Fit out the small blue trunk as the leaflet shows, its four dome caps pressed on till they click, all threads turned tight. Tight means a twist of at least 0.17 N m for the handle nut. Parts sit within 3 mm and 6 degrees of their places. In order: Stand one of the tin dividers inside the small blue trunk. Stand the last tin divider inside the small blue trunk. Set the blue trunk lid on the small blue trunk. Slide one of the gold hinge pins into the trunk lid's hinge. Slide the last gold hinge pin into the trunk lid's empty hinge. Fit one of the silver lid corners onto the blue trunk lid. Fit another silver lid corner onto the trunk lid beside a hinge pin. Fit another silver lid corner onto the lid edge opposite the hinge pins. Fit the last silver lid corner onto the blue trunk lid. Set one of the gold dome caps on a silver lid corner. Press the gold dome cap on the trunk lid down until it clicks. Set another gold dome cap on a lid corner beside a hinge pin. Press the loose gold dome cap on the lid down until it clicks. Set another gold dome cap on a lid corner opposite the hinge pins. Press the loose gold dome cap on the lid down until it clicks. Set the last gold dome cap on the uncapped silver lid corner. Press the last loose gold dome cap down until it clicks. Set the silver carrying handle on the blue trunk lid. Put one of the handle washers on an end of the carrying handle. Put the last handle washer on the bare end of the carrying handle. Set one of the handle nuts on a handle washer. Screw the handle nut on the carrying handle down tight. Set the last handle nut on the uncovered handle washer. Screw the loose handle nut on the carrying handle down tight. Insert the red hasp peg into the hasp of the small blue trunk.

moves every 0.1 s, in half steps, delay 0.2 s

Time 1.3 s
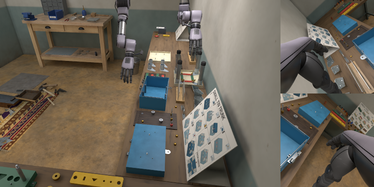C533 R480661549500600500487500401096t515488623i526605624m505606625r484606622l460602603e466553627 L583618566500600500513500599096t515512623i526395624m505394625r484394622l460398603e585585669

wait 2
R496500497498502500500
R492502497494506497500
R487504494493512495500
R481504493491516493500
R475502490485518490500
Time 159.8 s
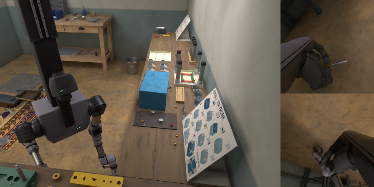C533 R371830463598504521491596526000t509545621i520547625m505543570r489541561l473538555e292753504 L444900504500600500449500586001t515465608i522444610m505455563r488457556l472460550e405780542

hold
R499498502t501500500i500499500 L499498502
R500492500e500492500 L500492500e500492500
R500484500e500484500 L500484500e501484498
R501478498r500500499e501478498 L501478498e501476498
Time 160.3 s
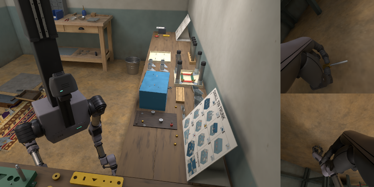C533 R371830463598504521491596526000t509545621i520547625m505544569r488541561l473538555e292752504 L444900504500600500449500586001t515465608i522444610m505455563r488457556l472460550e405779543

R501472498e501472498 L501472498e501470498
R500466500e500466500 L500466500e501466498
R499460502e500460500 L499460502e499460502
R499454502t502501500e499456502 L499454502e496456505
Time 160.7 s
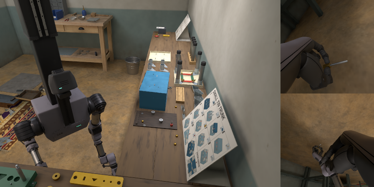C533 R371825463598504521491596526000t509545621i520547625m505543569r488541560l473538555e292746504 L444894503500600500449500586001t515465608i522444610m505455563r488457556l472460550e405773543

R500450500e498456503 L500450500e493454510
R500452500e499456502 L500450500e494456508
R500458500e500458500 L502456501e498458503
R500460500e500460500 L502460501e501460498
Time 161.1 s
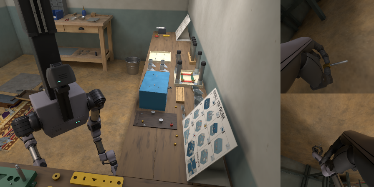C533 R371814463598504521491596526000t509546621i520547625m505543569r488541560l473538555e292736505 L444884504500600500449500586001t515465608i522444610m505455563r488457556l472460550e404763544

R501460498e500460500 L500460500e501460498
R501460498e500460500 L500460500e501458498
R500460500e500460500 L500460500e500460500
R500460500t501500500e500460500 L501460498e501460498
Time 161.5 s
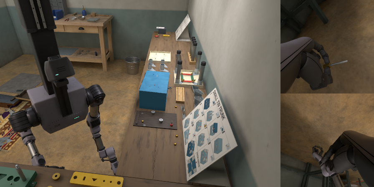C533 R371805463598504521491596526000t509546621i520547625m505543569r488541560l473538555e292727505 L444875504500600500449500586001t515465608i522444610m505455563r488457556l472460550e404754544

R500458500e500458500 L500458500e500460500
R500456500e500458500 L500456500e499458502
R500460500e500460500 L500460500e500460500
R500462500e500460500 L500460500e501460498
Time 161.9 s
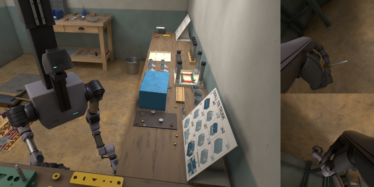C533 R371796463598504521491596526000t509545621i520547625m505543569r488541560l473538555e292718505 L444866504500600500449500586001t515465608i522444610m505455563r488457556l472460550e404745544

R500462500e501460498 L500462500e501460496
R500456500e500456500 L500458500e500458500
R500458500e500458500 L500458500e500460500
R500458500e500458500 L500458500t502495499i500505497e500458500
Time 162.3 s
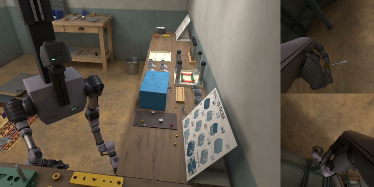C533 R371787463598504521491596526000t509545621i520547625m505543569r488541560l473538555e292709505 L444857504500600500449500586001t515465608i522444610m505455563r488457556l472460550e404736544

R500462500e501460498 L500462500e501460498
R500462500e500462500 L500462500e501460498
R500458500e500458500 L500456500e498458503
R500458500e500458500 L500458500e499458502
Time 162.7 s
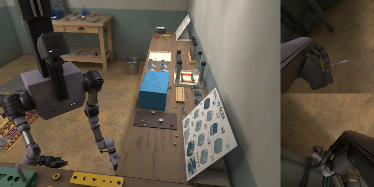C533 R371778463598504521491596526000t509545621i520547625m505543569r488541560l473538555e292700505 L444848504500600500449500586001t516465609i522444610m505455563r488457556l472460550e404727544

R500458500e500458500 L500460500e501458498
R500460500e500460500 L500458500e500460500
R500458500e500458500 L501458498e499458502
R500462500e500460500 L500462500e501460498
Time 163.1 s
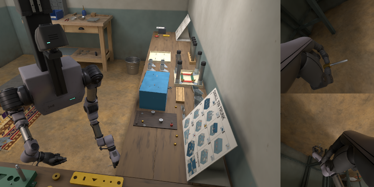C533 R371769463598504521491596526000t509545621i520547625m505543569r488541560l473538555e292691505 L444839504500600500449500586001t516465609i522444610m505455563r488457556l472460550e404718544

R500460500e500460500 L500460500e500460500
R500456500e500458500 L500456500e498458503
R500460500e500458500 L500460500e500460500
R500462500e500460500 L499462502e501460498
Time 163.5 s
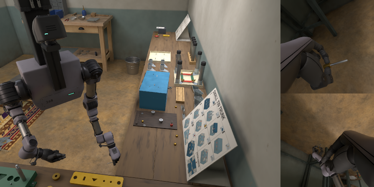C533 R371760463598504521491596526000t509545621i520547625m505543569r488541560l473538555e292682505 L444830503500600500449500586001t516465609i522444610m505455563r488457556l472460550e404709544

R500460500e500460500 L500460500e501460498
R500458500e500458500 L500458500e500458500
R500458500e500458500 L500458500e500458500
R500460500e500460500 L500458500e500458500
